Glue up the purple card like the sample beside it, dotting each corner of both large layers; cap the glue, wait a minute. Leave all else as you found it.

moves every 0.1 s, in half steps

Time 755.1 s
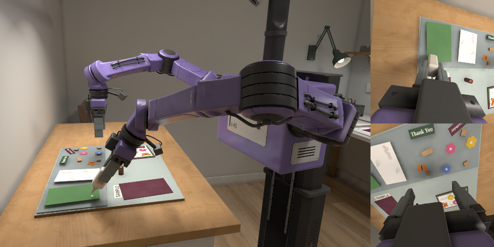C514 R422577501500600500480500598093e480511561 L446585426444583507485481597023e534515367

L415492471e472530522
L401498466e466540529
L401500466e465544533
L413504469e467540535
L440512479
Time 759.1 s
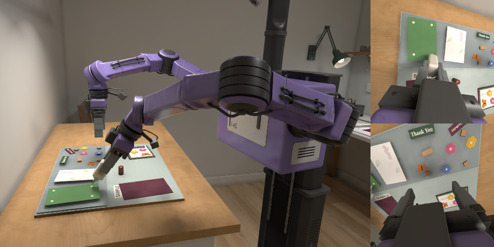C514 R422577501500600500480500598093e480511561 L442586441444583507485481597023e527514378

L529452492497506484500e517478487
L557462481493510468500e518482480
L582482475492514454500e520488476
L596496470490518449500e516490481
L596502472492518448500e513494485
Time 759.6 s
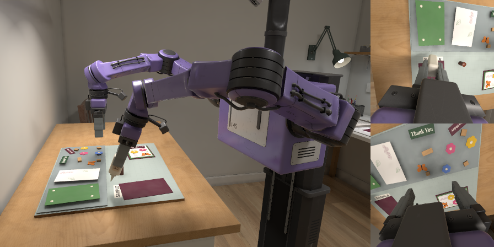C514 R422577501500600500480500598093e480511561 L453579437464593507489488599023e530510375

L576502478493514458500e509496489
L555500484495510468500
L529500490
hold
hold
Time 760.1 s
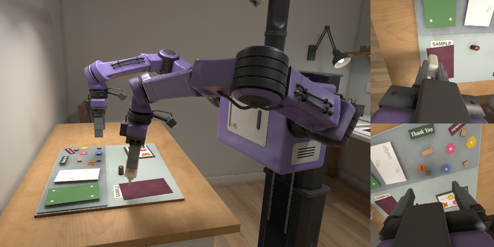C514 R422577501500600500480500598093e480511561 L464579434485599505494494600023e532509373

hold
hold
L500516500498500500500
L500532500
L500544500
L498542500
